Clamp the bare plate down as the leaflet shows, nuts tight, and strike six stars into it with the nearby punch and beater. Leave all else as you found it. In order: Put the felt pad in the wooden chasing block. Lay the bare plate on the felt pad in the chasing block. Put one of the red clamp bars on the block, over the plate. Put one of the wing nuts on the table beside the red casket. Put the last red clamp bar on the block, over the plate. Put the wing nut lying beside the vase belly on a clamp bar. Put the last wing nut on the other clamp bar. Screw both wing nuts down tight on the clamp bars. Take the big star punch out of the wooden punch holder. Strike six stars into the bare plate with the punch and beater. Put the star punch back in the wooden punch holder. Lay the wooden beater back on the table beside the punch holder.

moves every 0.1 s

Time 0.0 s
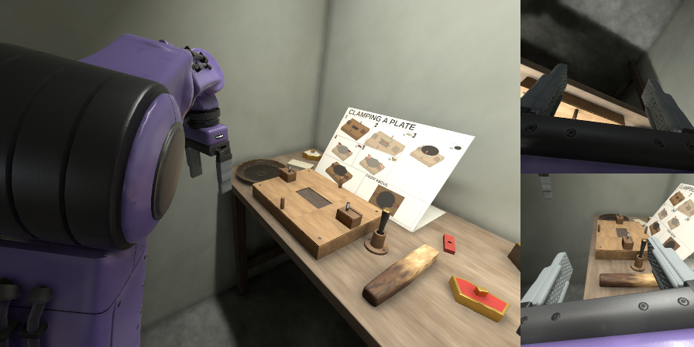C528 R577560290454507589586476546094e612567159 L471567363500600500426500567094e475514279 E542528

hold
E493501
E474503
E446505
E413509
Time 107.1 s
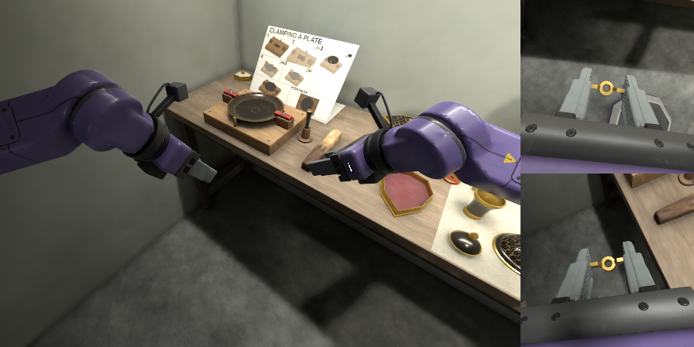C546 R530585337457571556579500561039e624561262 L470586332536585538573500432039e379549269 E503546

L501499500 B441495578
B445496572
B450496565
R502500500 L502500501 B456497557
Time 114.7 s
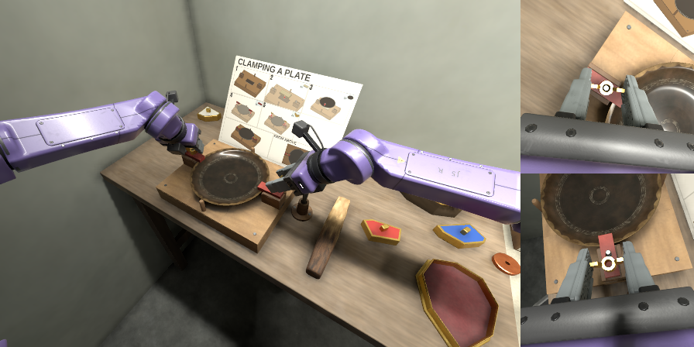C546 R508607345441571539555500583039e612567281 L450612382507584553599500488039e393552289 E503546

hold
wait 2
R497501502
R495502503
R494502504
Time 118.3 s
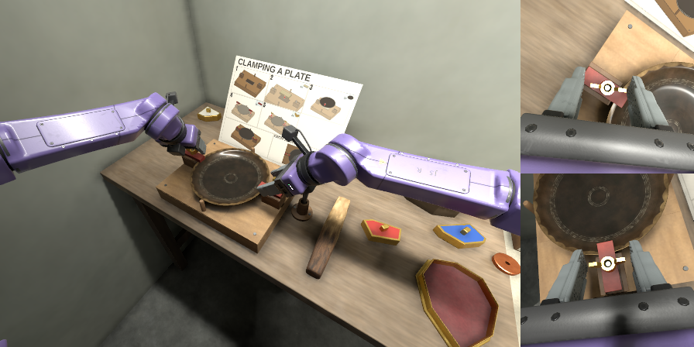C546 R504612348442572538555500583054e608569285 L450613382507584553599500488054e393552289 E503546

R499472500501498499500 L500471500499497499500
R499470499502492496500 L500469500497491497500
R499480497502485492500 L499481499495484496500
R499492497502481489500 L499493499493479495500
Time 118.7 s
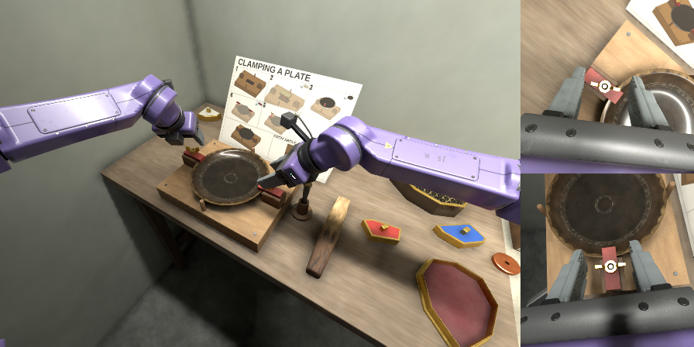C546 R503604348442574534547496588054e607565285 L450605382504586551600497498054e394549289 E503546

R499499499502479488500 L499500500492477494500
R500502499503479488500 L499502500492477494500
R500502498503478488500 L499501499492476494500
R500502497503478488500 L499501498492476494500
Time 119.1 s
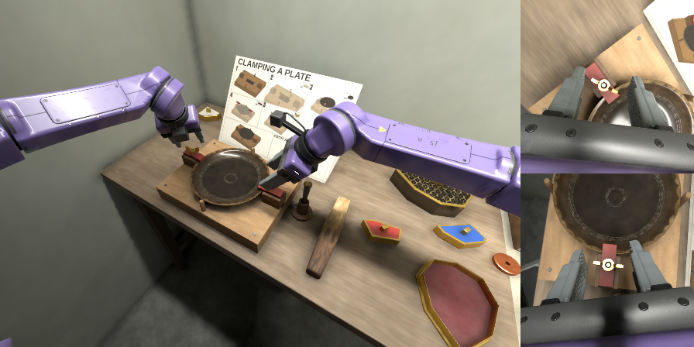C546 R503605347446581523525489596054e604563287 L449605382497590544597491524054e399548291 E503546

R500502498502478488500 L499501498492476494500
R501502498502479488500 L499502499492476494500
R501502499502479488500 L499502499492477494500
R501501499503479488500 L500501499492477494500
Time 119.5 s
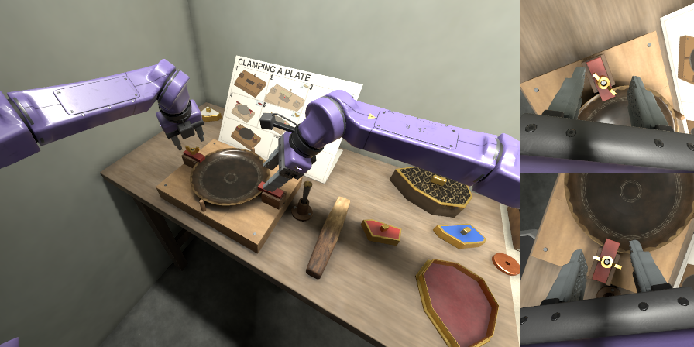C546 R503605346452587513500485599054e599560290 L449606381493594534586488549054e403547294 E503546

R501502499503478488500 L500501498492477494500
R501502498503478487500 L500501498492476494500
R501502499503478487500 L500502498492476494500
R501501499503479487500 L500502499492476494500
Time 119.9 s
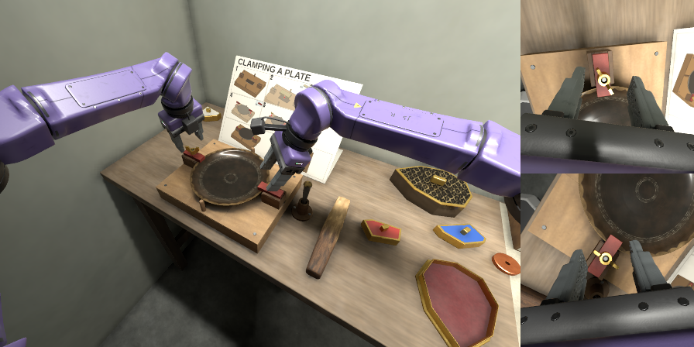C546 R504606346462592506474483595054e593557292 L449606381492597524570488571054e408548296 E503546

R502502499502479488500 L501501499492477494500
R502501499502479488500 L501501499492477495500
R502502499502479488500 L501501498492477495500
R502502500503479488500 L501501498493476494500
